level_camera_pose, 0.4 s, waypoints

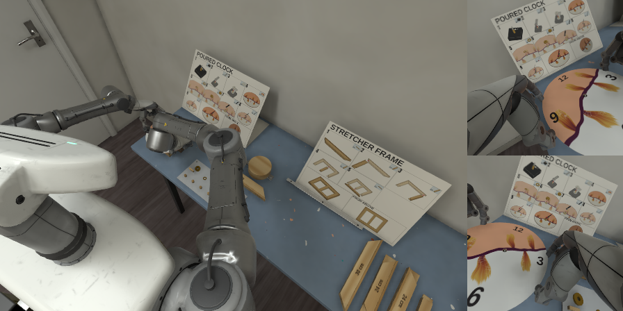R -237 945 702, -16 97 17, 73 0 69, 42, tips 12 11 131, 16 91 132, 6 47 80, -11 44 72. L -368 944 836, 18 97 -19, -71 -1 -70, 42, tips 12 -11 131, 16 -91 132, 7 -47 80, -11 -44 71. Base. Camera 1004, 0 82 57, 100 1 0
R441736425484597517573500569042t500500500i500500500m500500500r500500500 L408736459518597481429499430042t500500500i500500500m500500500r500500500 B500500500

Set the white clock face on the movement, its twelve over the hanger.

R440738426483597518572500569027t501504499i503492499 L409738458518596480428499430028t501497499i505508500r500500499
